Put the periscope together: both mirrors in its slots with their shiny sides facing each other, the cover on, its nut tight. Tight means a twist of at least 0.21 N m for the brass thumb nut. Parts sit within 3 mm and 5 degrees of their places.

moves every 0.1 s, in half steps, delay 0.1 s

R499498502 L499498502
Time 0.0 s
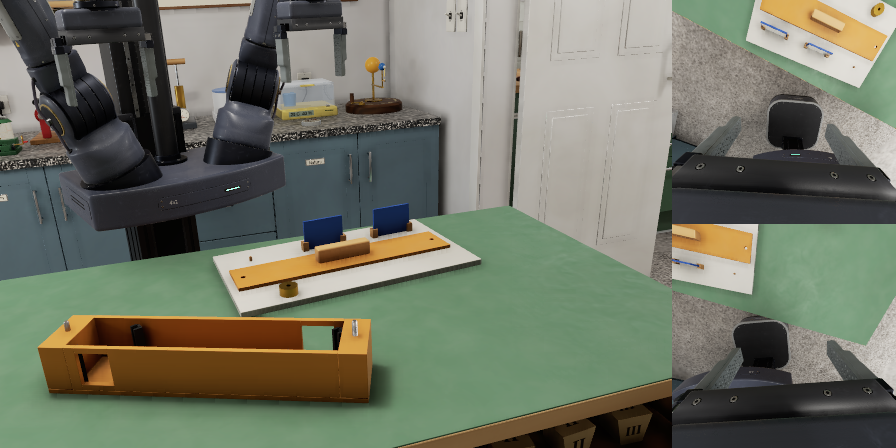C520 R415524470500600500421500438110e351454515 L490524515500600500421500439110e476454592

B502501504
B506503513
B512507527
B519511540
B524515551
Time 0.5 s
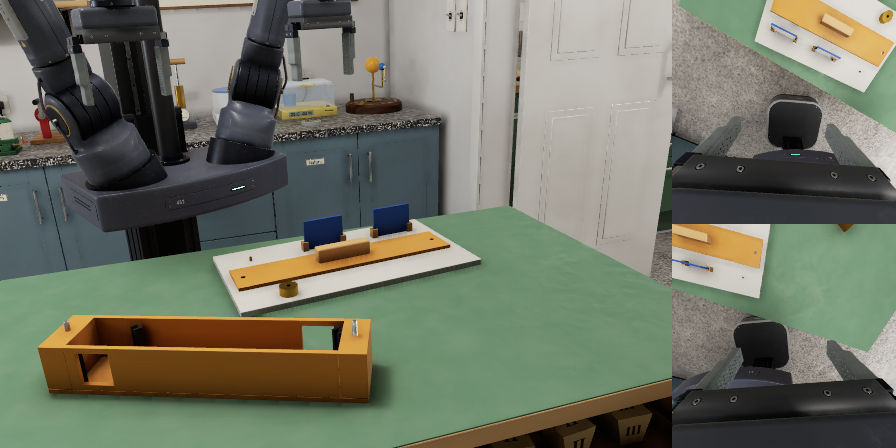C520 R423524470500600500425500434110e356454512 L496524519500600500424500435110e478454593

B528517560
B532519569
B534521575
B536523580
B535523578
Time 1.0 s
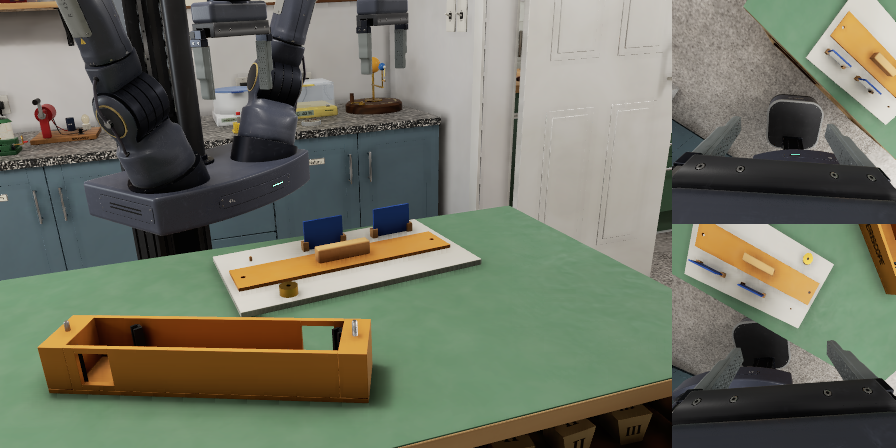C520 R468524473500600500442500418110e390454499 L526524538500600500442500418110e490454605

B535522577
B533520571
B530518565
B526516556
B520512544
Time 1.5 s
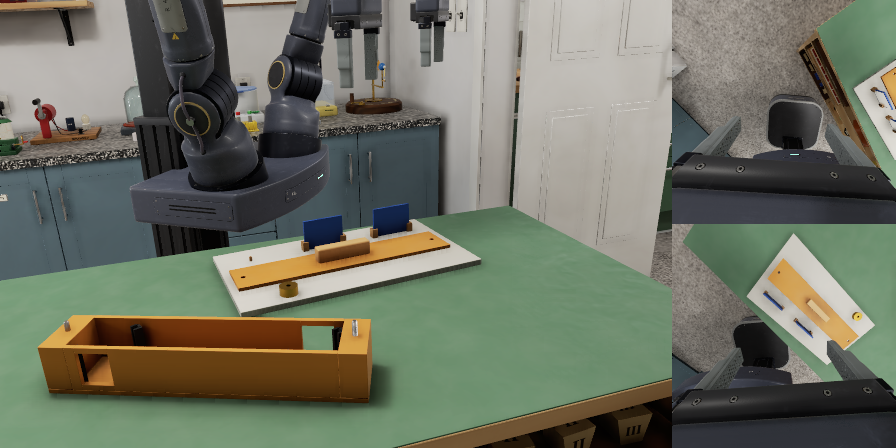C520 R513524489500600500466500406110e432454494 L553524567500600500465500406110e500454623

B515509533
B509505519
hold
hold
hold
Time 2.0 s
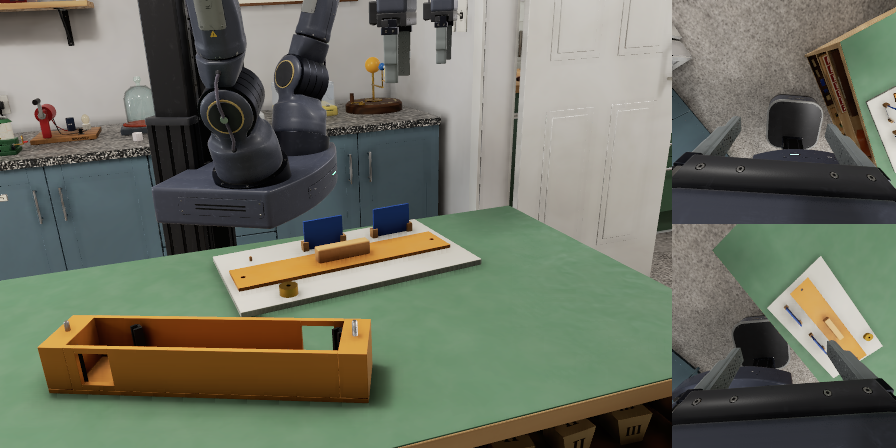C520 R526524497500600500474500404110e448454495 L559524577500600500473500404110e502454630

hold
hold
hold
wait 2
E487500
E461500
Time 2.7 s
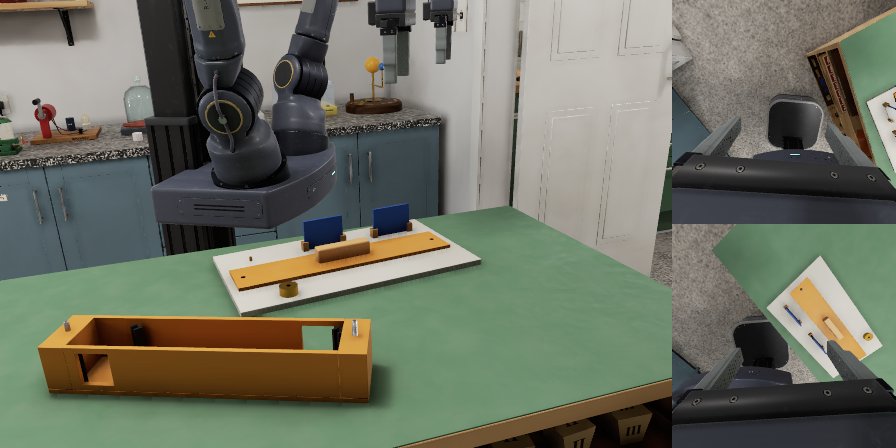C520 R526524496500600500473500404110e448454495 L559524577500600500473500404110e502454630

E427501
E395501
E373502
E364501
E371501
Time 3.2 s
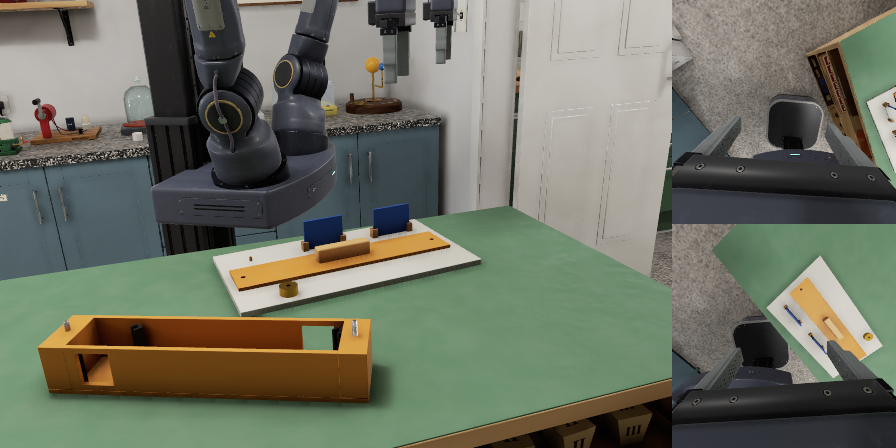C520 R526524496500600500473500404110e448454495 L559524577500600500473500404110e502454630

E393501
E426501
hold
hold
hold
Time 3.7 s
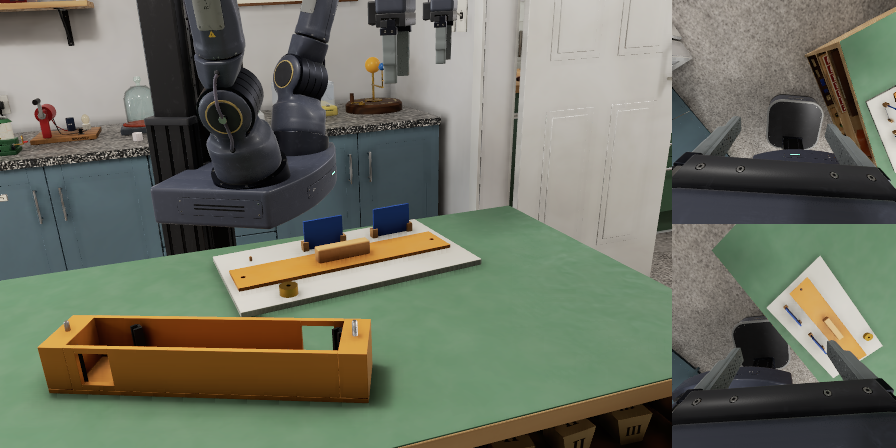C520 R526524496500600500473500404110e448454495 L559524577500600500473500404110e502454630

hold
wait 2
R498500502500500500460
R496508499500496500460
R495522495500490500460
R492544488500480500500
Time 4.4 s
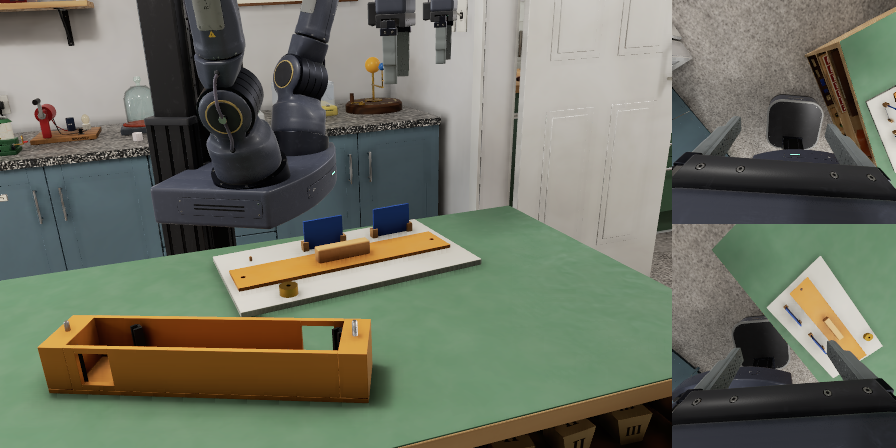C520 R525525496500600500474500403110e448454495 L559524577500600500473500404110e502454630

R487566483500472500460
R486588481500462500460
R486604481500456498460
R487610483500454498500
R489610485498454500500
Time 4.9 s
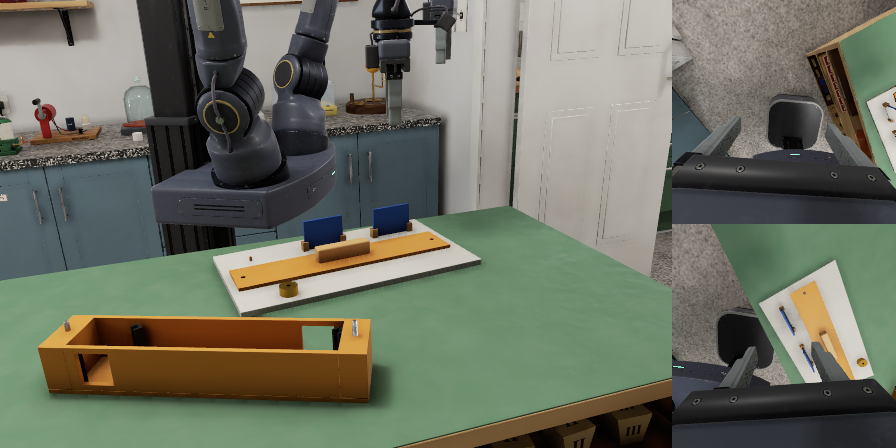C520 R523544492500600500502500400070e451454494 L559524577500600500473500404110e502454630

R494598490498460500500
R495582497500466498500
R496554499500476498500
R498530500500486500500
R498514502
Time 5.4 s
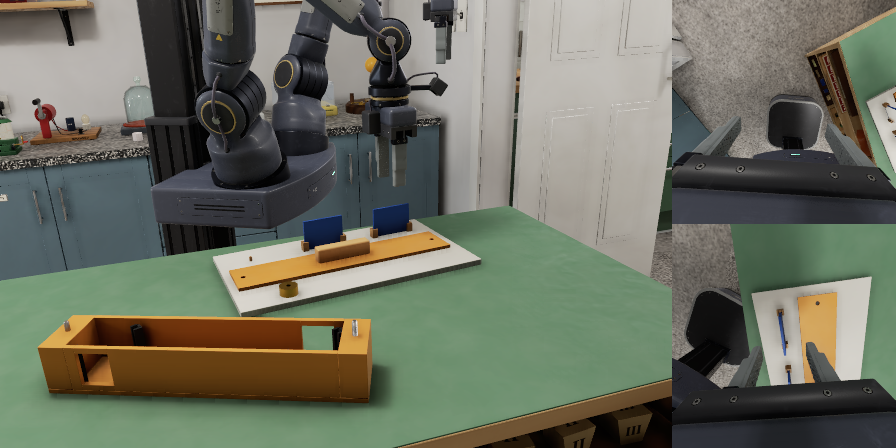C520 R522568489500600500535500406049e462457490 L559524577500600500473500404110e502454630

hold
R500498502
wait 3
R498498502
R498496502
hold
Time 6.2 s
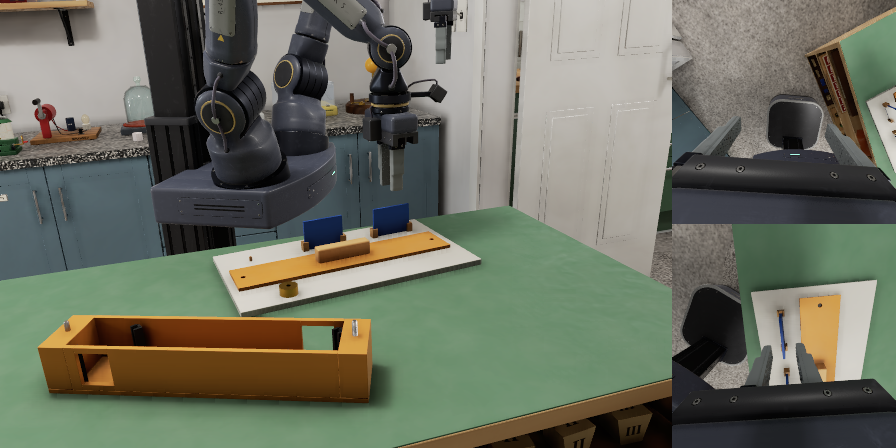C520 R522569490500600500537500407030e464458489 L559524577500600500473500404110e502454630

hold
hold
R498508502
R497520503
R495538503498498500500
R495550503
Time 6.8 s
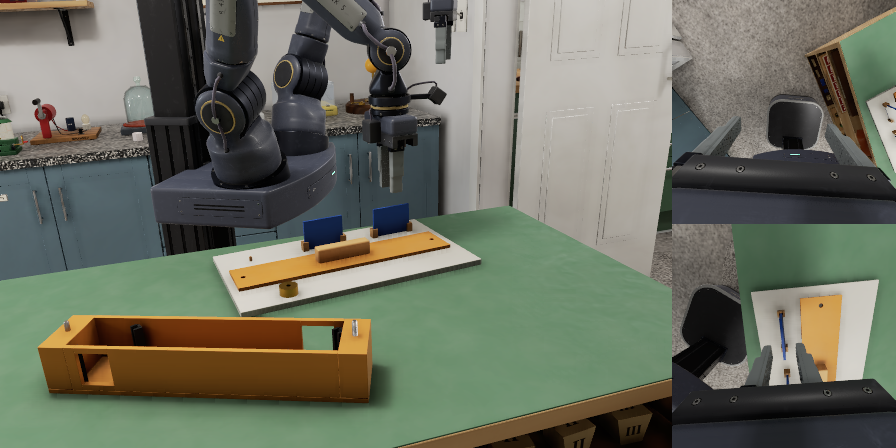C520 R522571490500600500537500407030e465458489 L559524577500600500473500404110e502454630

R496550501
R498544502
R498532502
R498522502
R498510500
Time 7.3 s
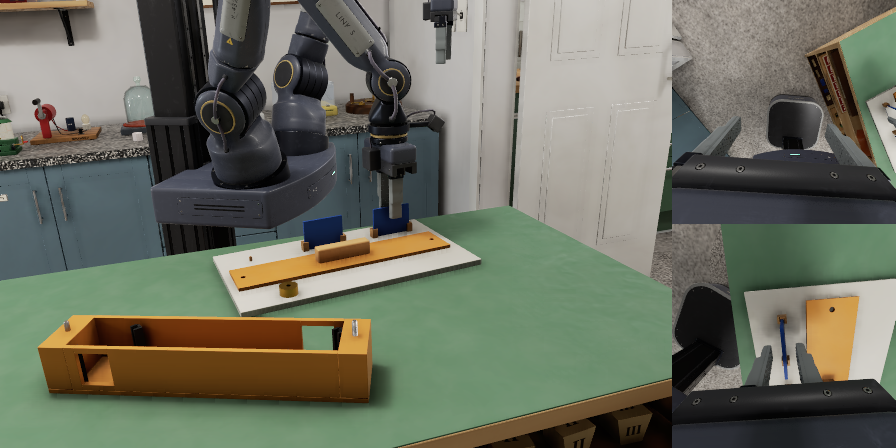C520 R521583490500600500538500408030e474462487 L559524577500600500473500404110e502454630

hold
hold
R500498502500500500470
hold
hold
hold
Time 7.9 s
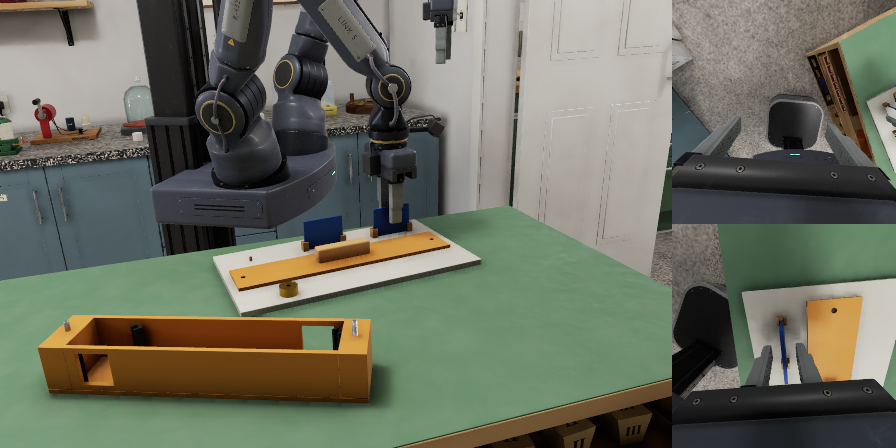C520 R521584490500600500538500408030e475462487 L559524577500600500473500404110e502454630

R498498500
hold
hold
hold
R498488502
R498476502500502498500
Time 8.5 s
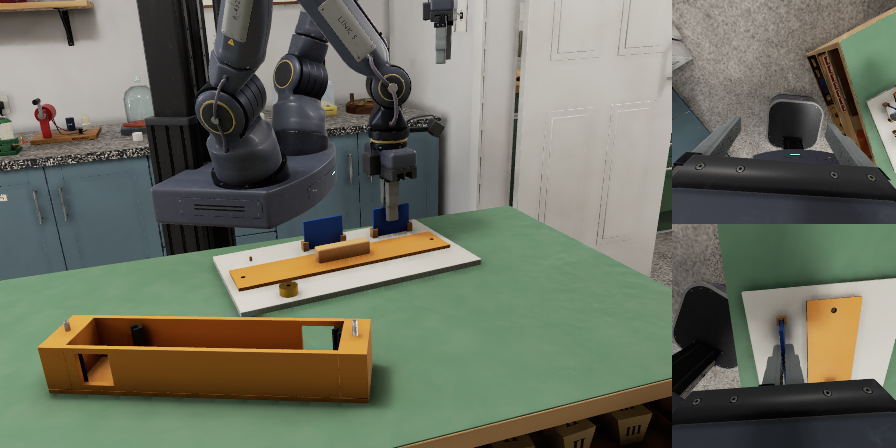C520 R521584490500600500538500408003e475462487 L559524577500600500473500404110e502454630

R498462502500504498500
R496448499500510500500
R488428489500528500500
R475414474500548500500
R450430446500564500500
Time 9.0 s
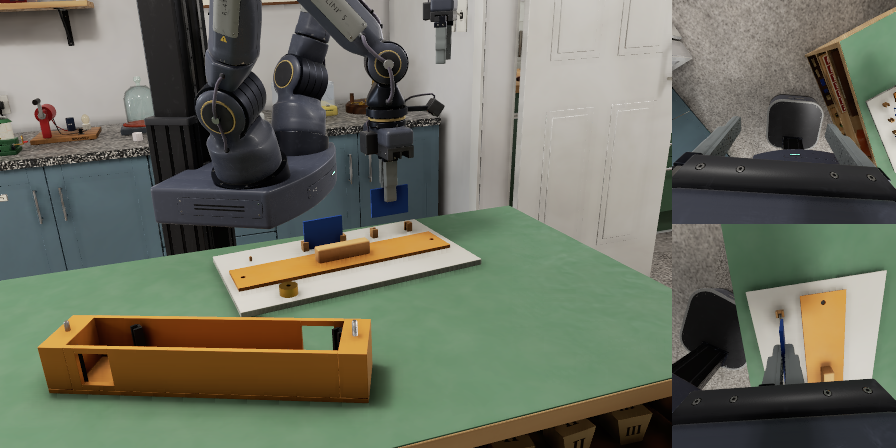C520 R520573489501600500529499404003e465458489 L559524577500600500473500404110e502454630

R429462423500570500500
R415484410500572500500
R412494405500574502500
R414500407500572502500
R414500407500572502500
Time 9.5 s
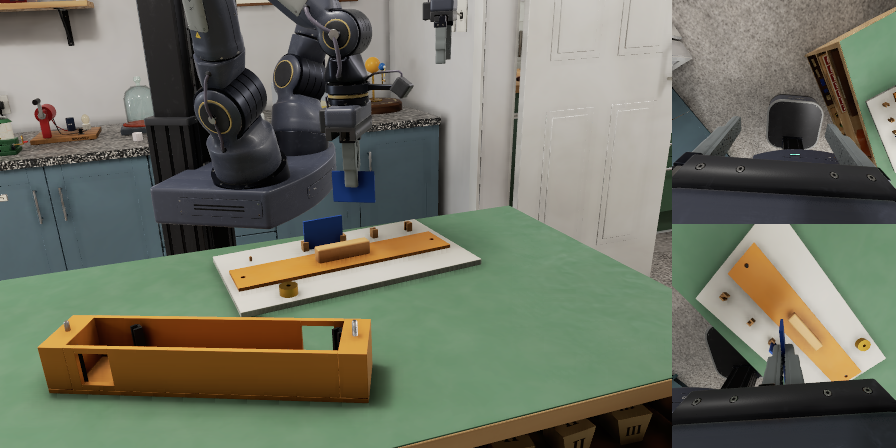C520 R500563467500600500461500408003e445455493 L559524577500600500473500404110e502454630

R412498405500572500500
R412498405500574500500
R416498408498572500500
R414500407498572502500
R414500407500572502500
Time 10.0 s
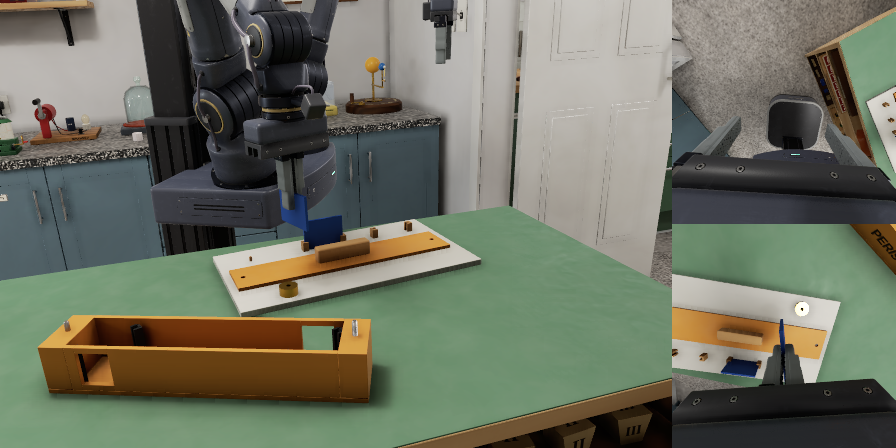C520 R480563444500600500415500447003e444455493 L559524577500600500473500404110e502454630

R414498407500572500500
R414498407498570500500
R414498407498570502500
R414498407498572502500
R412498405498574500500
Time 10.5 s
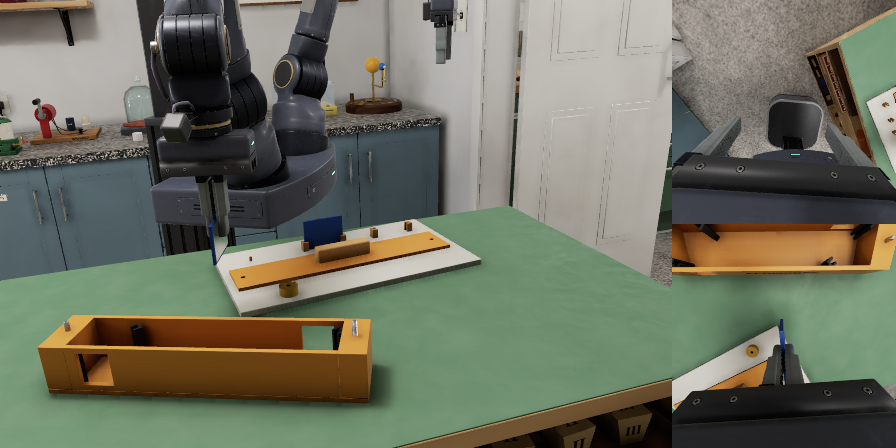C520 R456563417499600500401499516003e453461480 L559524577500600500473500404110e502454630

R412498405498574500500
R417500412500570500500
R427510423500562500500
R440522438498552500500
R465526464498534502500
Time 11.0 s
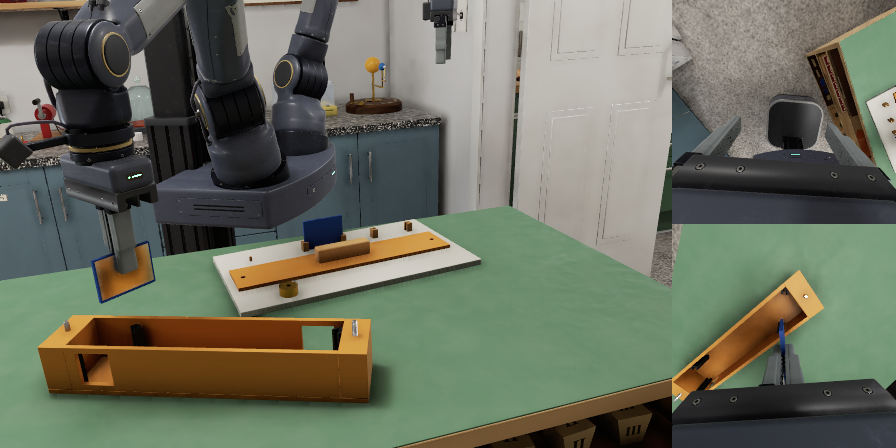C520 R436564396500600501426499567003e457474464 L559524577500600500473500404110e502454630

R485524486498516502500
R497514497
hold
hold
hold
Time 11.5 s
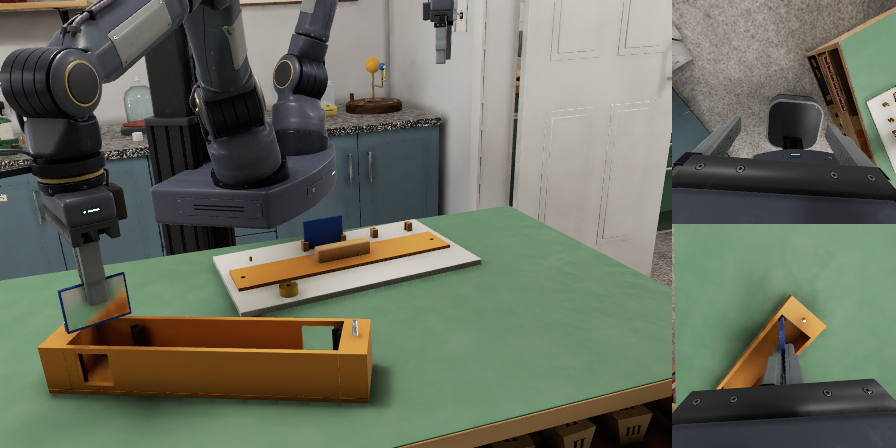C520 R432569390499600500438500578003e456480458 L559524577500600500473500404110e502454630

R499500504
R499506504500500498500
R499508504
R497510503500500498500
R499510504500498498500
R500510502501498496500
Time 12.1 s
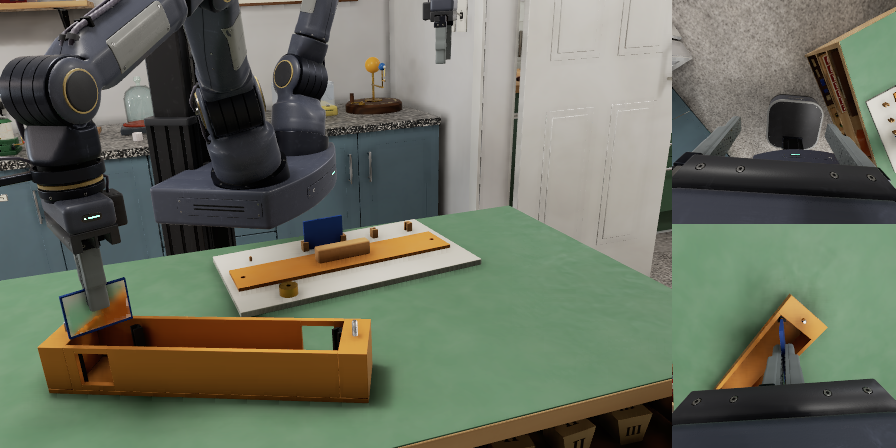C520 R431572391500600500438500578003e456481458 L559524577500600500473500404110e502454630

R500510502
R499510504500500498500
R499510504
R498508502
R498508502
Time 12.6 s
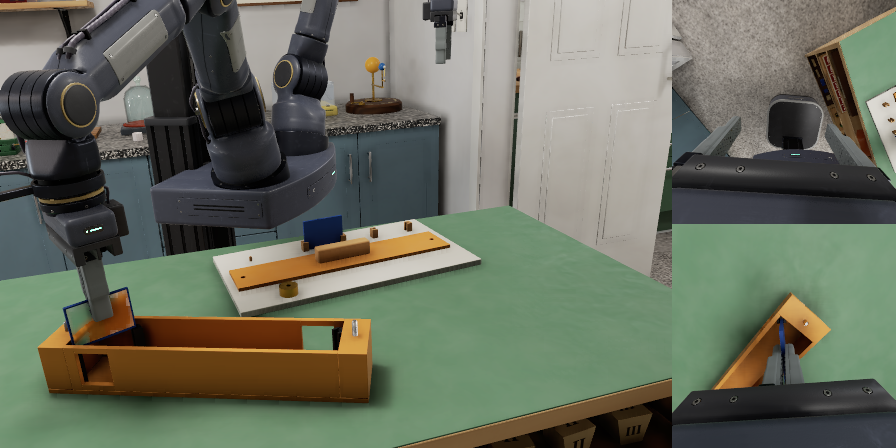C520 R432575391502600501437501578003e456482457 L559524577500600500473500404110e502454630

R498510502
R500510502
R500510502
R500510502
R500510502
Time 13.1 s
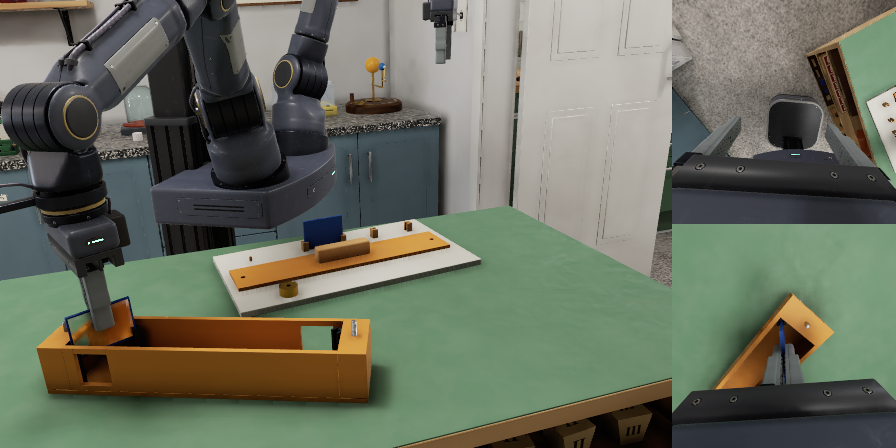C520 R432578391502600501437501578003e456483456 L559524577500600500473500404110e502454630

R500508502
R500508502
R498510502
R498510502
R497510503
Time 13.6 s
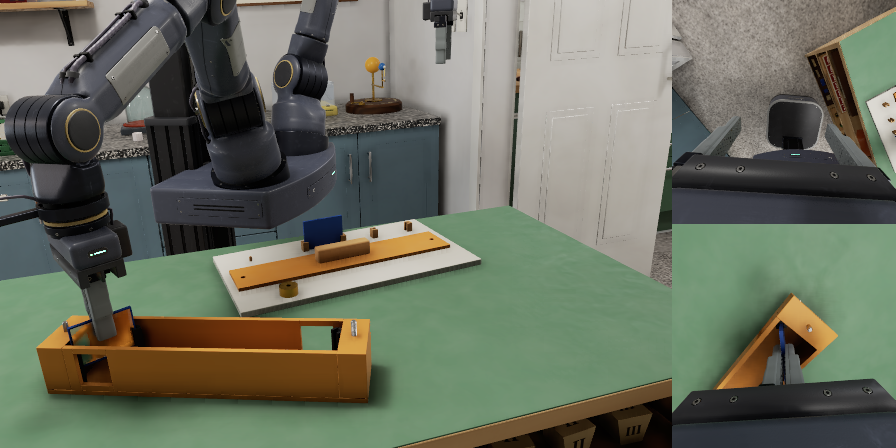C520 R432581391502600501437501578003e456485455 L559524577500600500473500404110e502454630

R499510504
R499510504
R498510502
R498510502
R500510502
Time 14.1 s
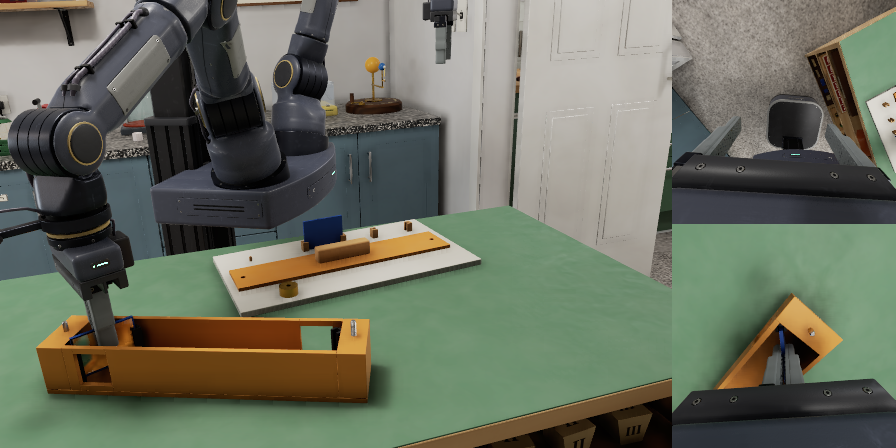C520 R432584391502600501437501578003e456486454 L559524577500600500473500404110e502454630

R500510502
R500510502
R498510502
R500498502
hold
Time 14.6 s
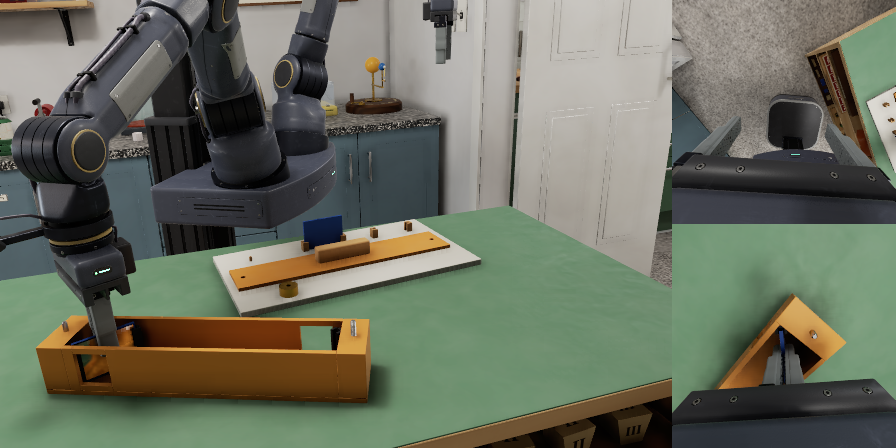C520 R432586391502600500437501578003e456487453 L559524577500600500473500404110e502454630

hold
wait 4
R497502503
R497508503
R497512503
R498516502
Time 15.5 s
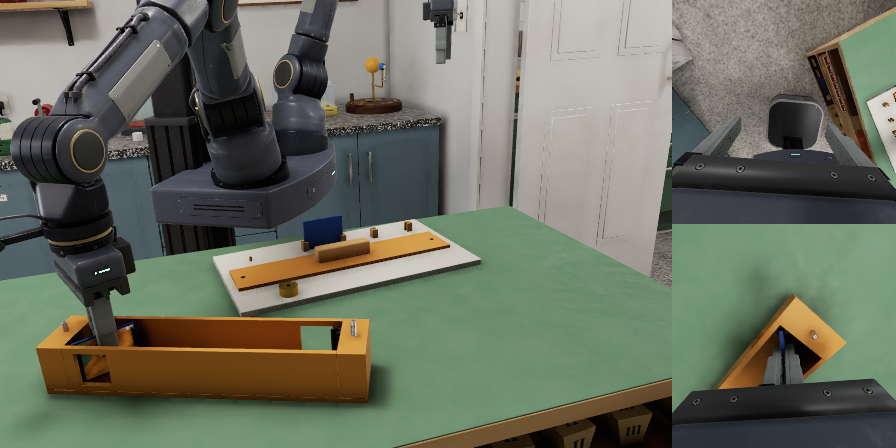C520 R432586391502600500437501578003e456487453 L559524577500600500473500404110e502454630

R498498502
hold
hold
hold
hold
hold
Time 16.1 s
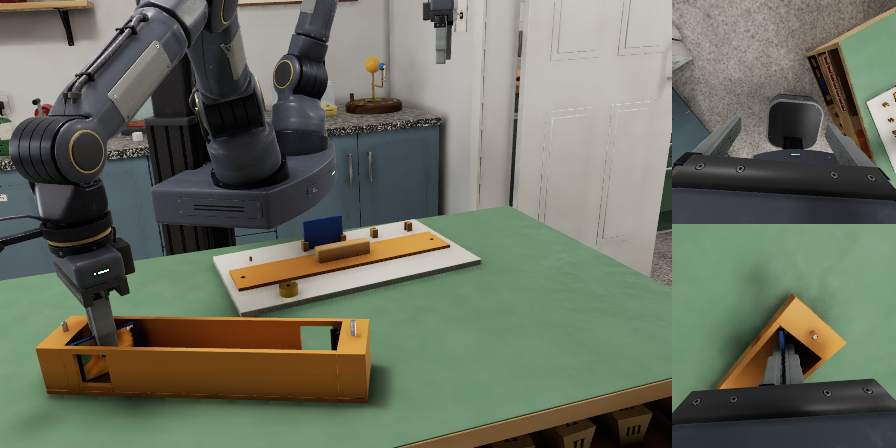C520 R432586391502600501437501578003e456487453 L559524577500600500473500404110e502454630

R499498504500500500511
hold
hold
hold
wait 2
R500492502
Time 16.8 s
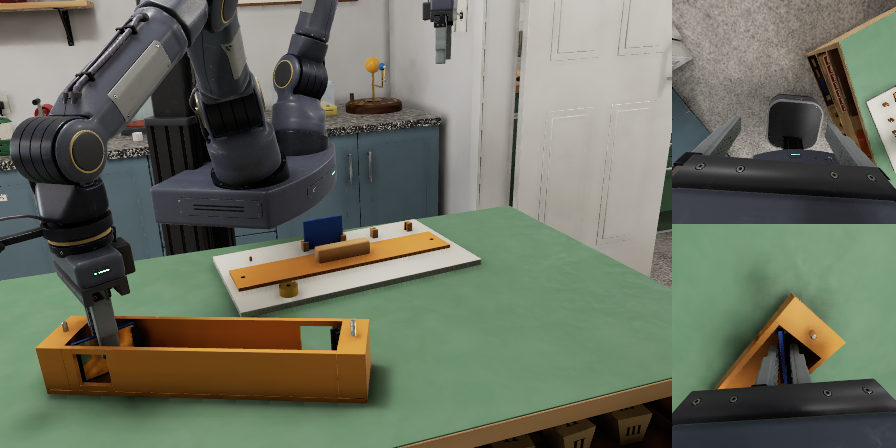C520 R432586391502600501437501578014e456487453 L559524577500600500473500404110e502454630

R500480502
R500458502
R501430504
R513416523500504500516
R535422555500506500500
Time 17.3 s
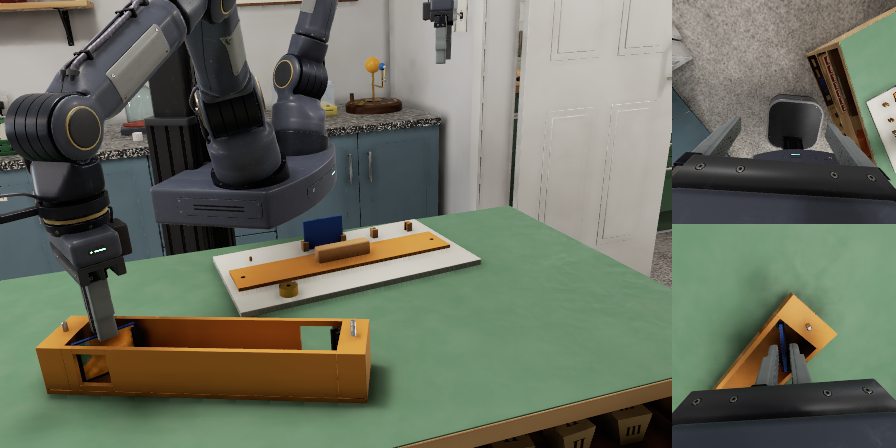C520 R432578391502600501437500578014e456483456 L559524577500600500473500404110e502454630

R555442584500510500500
R566472599500510500500
R571494606500510500500
R571502608500510500500
R572502610502510500500
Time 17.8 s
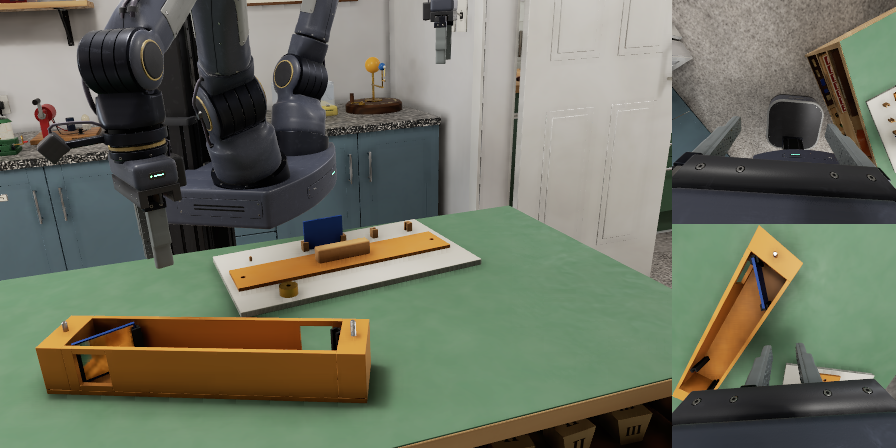C520 R446566411502600500443501582030e457464476 L559524577500600500473500404110e502454630

R572500610502510500500
R573500608502510500500
R572502610500510500500
R573502608500510500500
R574500610502512500500
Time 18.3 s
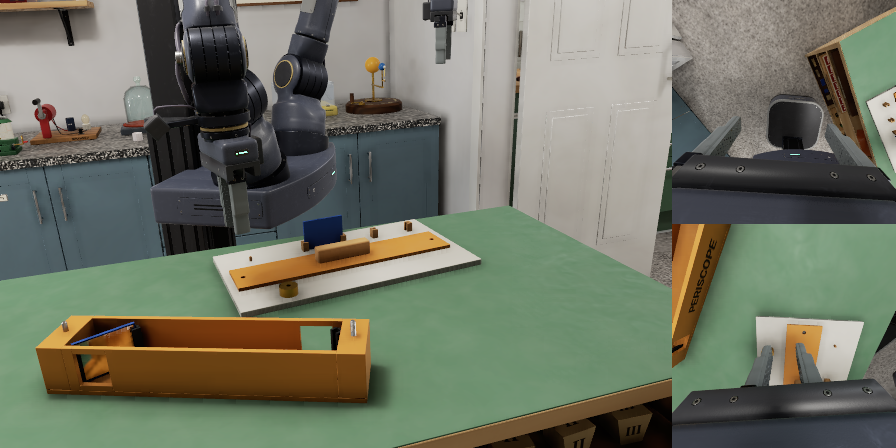C520 R465567439501600500451501587030e445455493 L559524577500600500473500404110e502454630

R571500608502512500500
R573500608500512500500
R568502603500510500500
R561506593502510500500
R544514569502508500500
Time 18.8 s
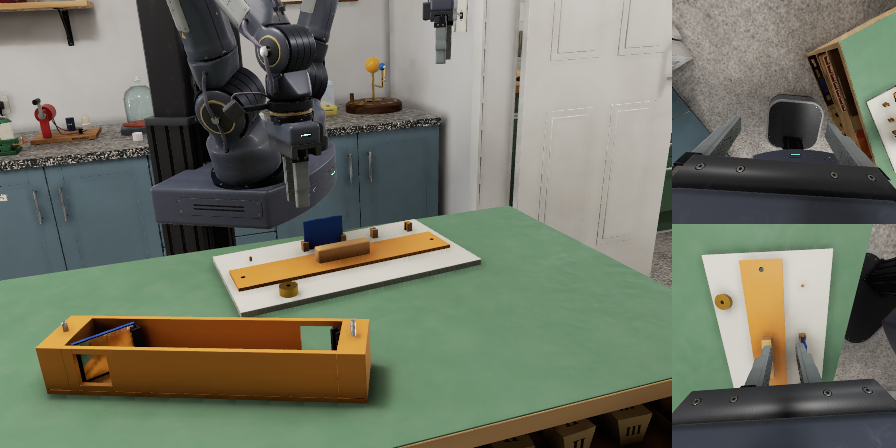C520 R484567467500600499459501591030e436454497 L559524577500600500473500404110e502454630

R527520545502506500500
R512518521
hold
hold
hold
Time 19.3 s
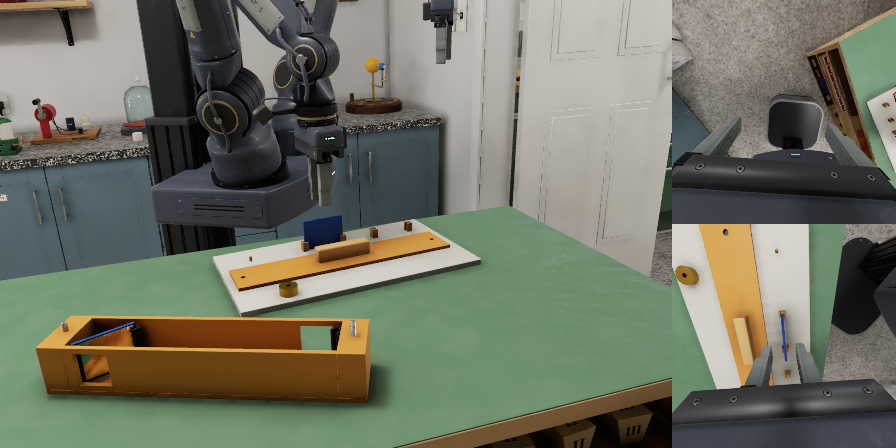C520 R491571478500600500462500593030e442454495 L559524577500600500473500404110e502454630

R498512500
R498526502
R498542502498500500500
R498550502
R496546501
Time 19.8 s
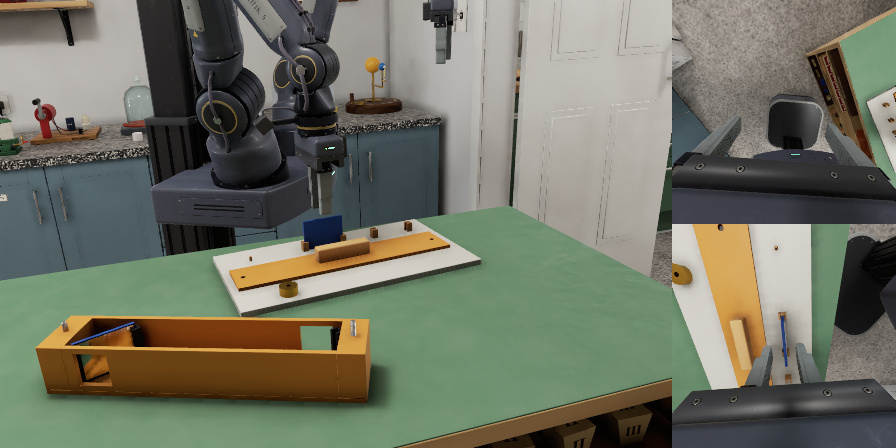C520 R491576478500600500462500593030e448454494 L559524577500600500473500404110e502454630

R496532501
R498514502
hold
hold
R500498502500500500470
hold
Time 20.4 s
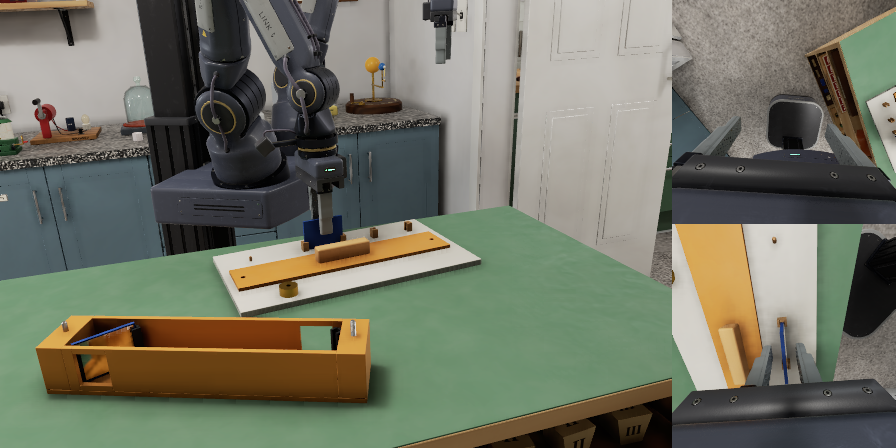C520 R491584478500600500462500593030e456456491 L559524577500600500473500404110e502454630

hold
R498500500
hold
hold
hold
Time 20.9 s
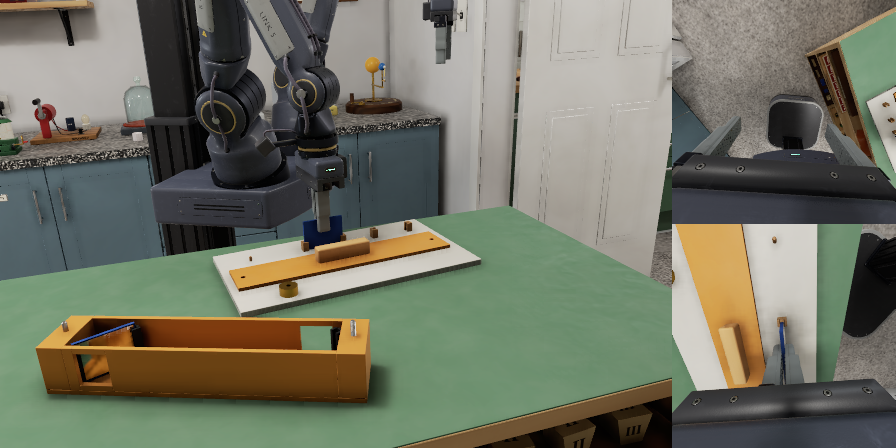C520 R491584478500600500462500593003e457456491 L559524577500600500473500404110e502454630

hold
R500490502
R500476502
R498460502
R498446498
R500426482500496498500
R500416461500492498500
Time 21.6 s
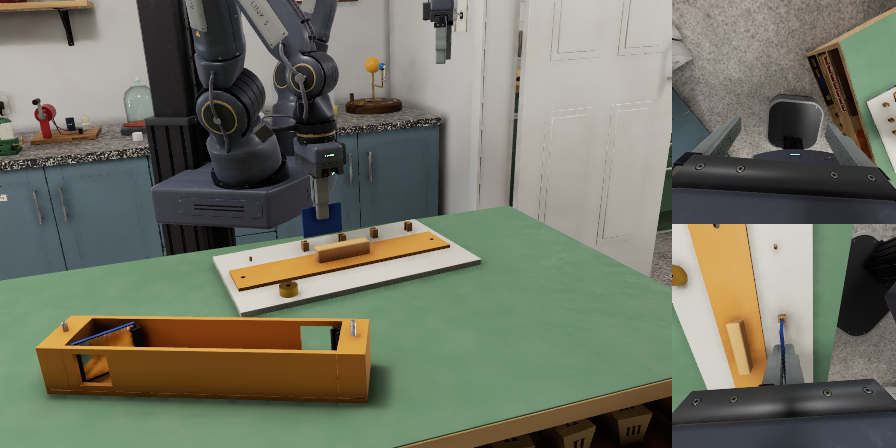C520 R491576478500600500462500593003e447454494 L559524577500600500473500404110e502454630

R498434426500490500500
R498464395500490502500
R500486377500490502500
R499498375500490500500
R498500370498490500500
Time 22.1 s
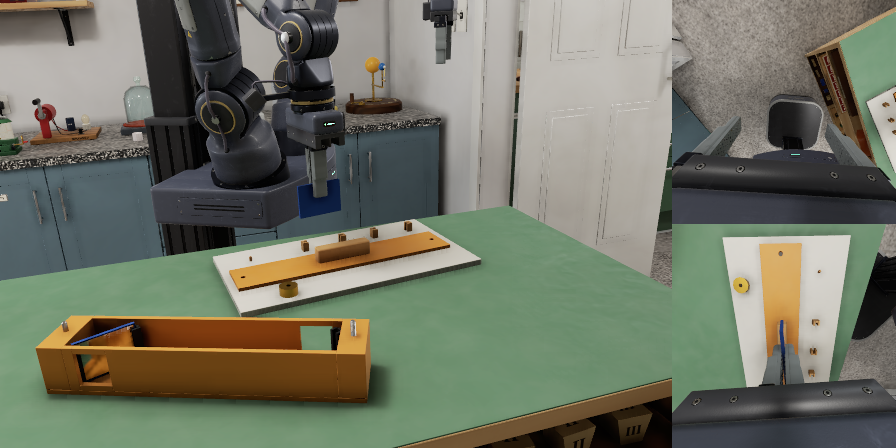C520 R491563453500600500454500589003e448455493 L559524577500600500473500404110e502454630

R497500372498488500500
R496500376498488500500
R497502372498488500500
R499502375498490500500
R499500375498490500500
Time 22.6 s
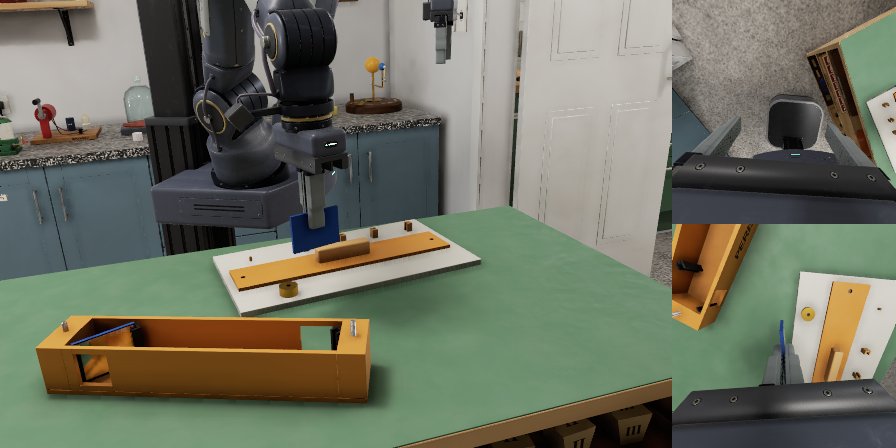C520 R491563423500600501446500584003e463461482 L559524577500600500473500404110e502454630

R499498375498490500500
R500500377498490500500
R501512394498490500500
R500522418498492500500
R499526451498496500500
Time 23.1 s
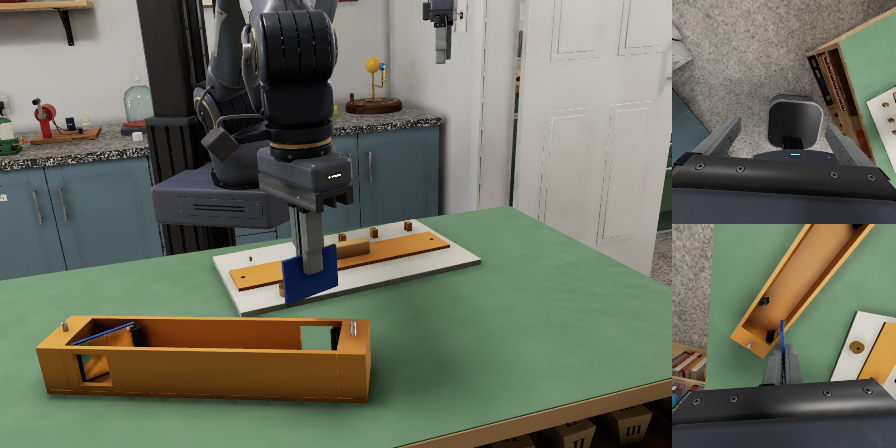C520 R491565391500600501439499579003e473480463 L559524577500600500473500404110e502454630

R501524478
R500512498
hold
hold
R498498502
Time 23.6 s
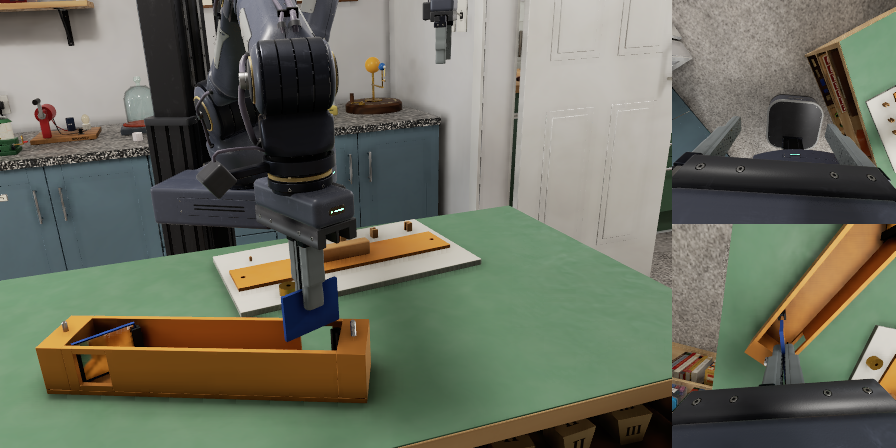C520 R491570384500600500437500578003e474488457 L559524577500600500473500404110e502454630

R498500502500498500500
R498502502
R498506502
R498508502
R500510502
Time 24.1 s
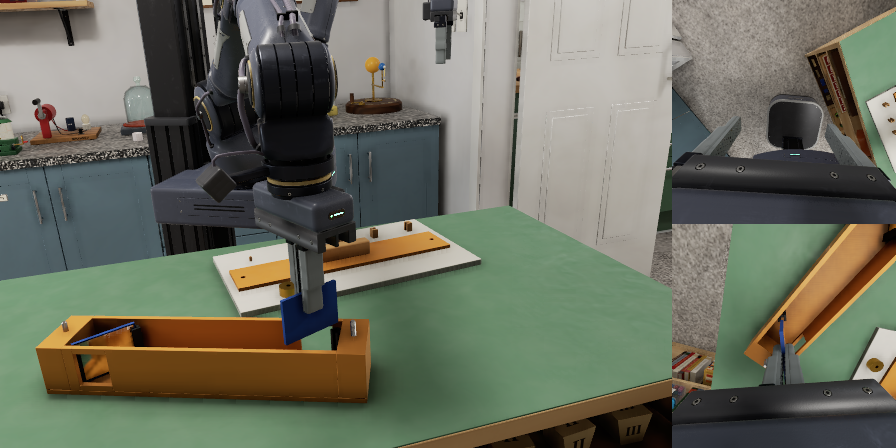C520 R491571384500600500437500577003e474488457 L559524577500600500473500404110e502454630

R500508502
R500508502
R498508502
R500510502
R500510502
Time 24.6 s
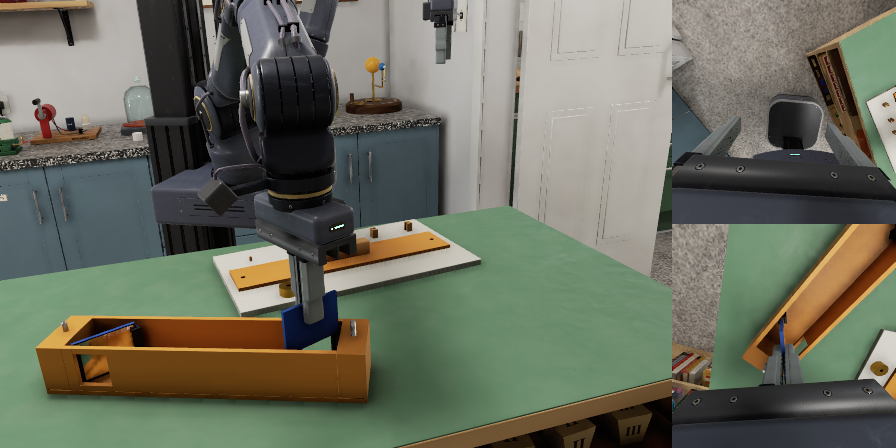C520 R491574384500600500437500577003e475489456 L559524577500600500473500404110e502454630

R500510502
R498508502
R498508502
R499508504
R499510504
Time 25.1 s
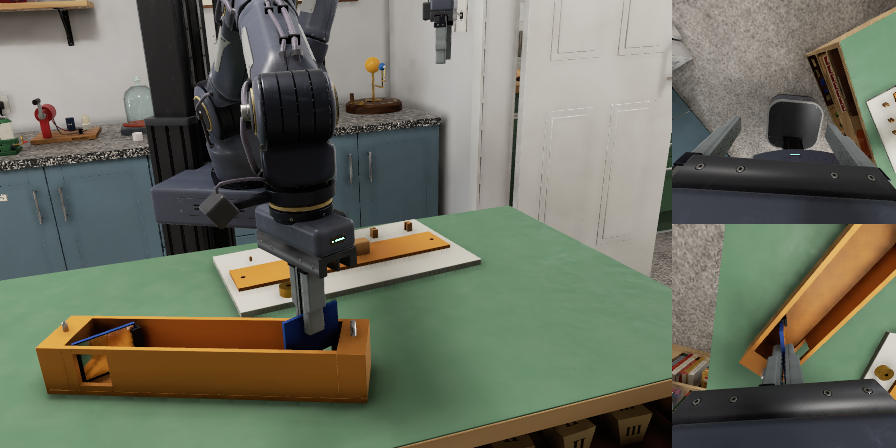C520 R491577384500600500437500577003e475491456 L559524577500600500473500404110e502454630

R500510502
R498510502
R498508502
R500508502
R500510502
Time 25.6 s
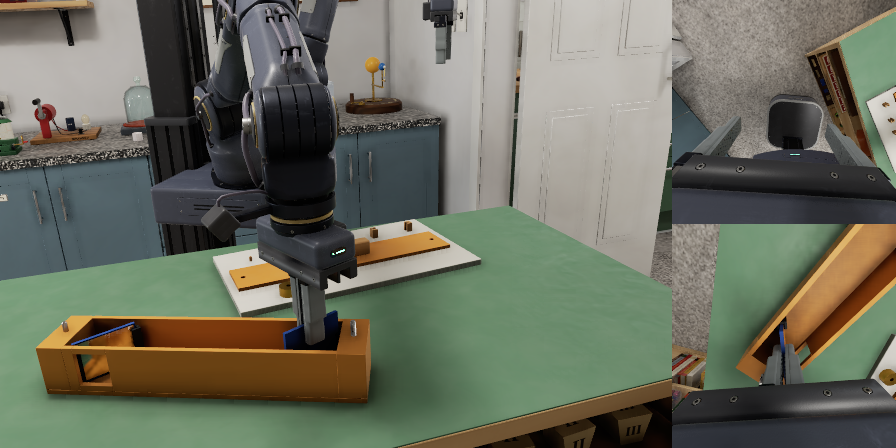C520 R491580384500600500437500577003e475492455 L559524577500600500473500404110e502454630

R500510502
R497510503
R497510503
R500508502
R500508502
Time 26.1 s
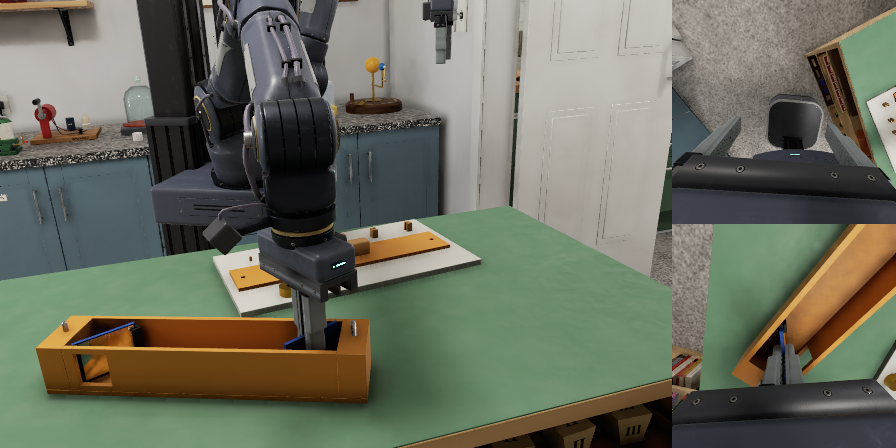C520 R491584384500600500437500578003e476493454 L559524577500600500473500404110e502454630

R500506502
hold
hold
R500500502500500500511
hold
hold
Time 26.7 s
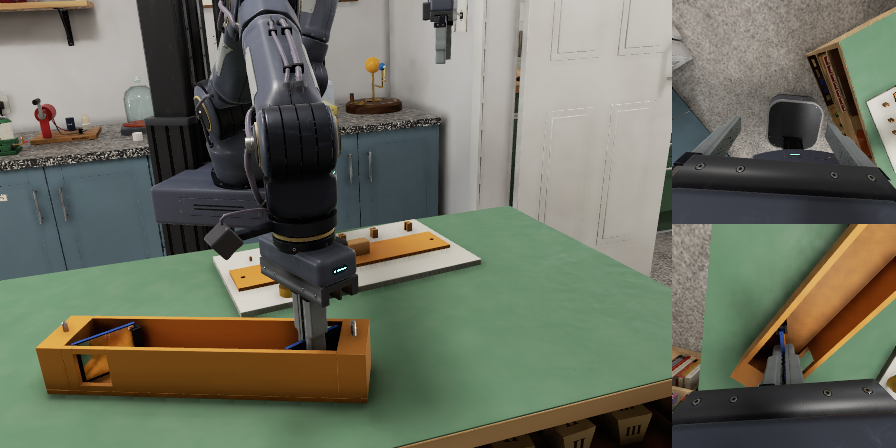C520 R491585384500600500437500578003e476494454 L559524577500600500473500404110e502454630

hold
hold
R497488503
R498476502
R499450504500496500500
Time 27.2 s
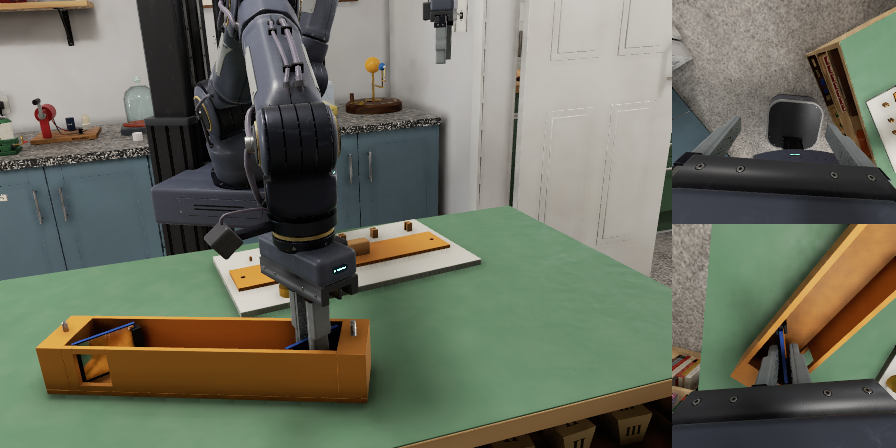C520 R491583384500600500437500578014e476493454 L559524577500600500473500404110e502454630

R500422510500492500540
R504412540500478500540
R507430579500460500540
R510456613500448500540
R513484628500444500540
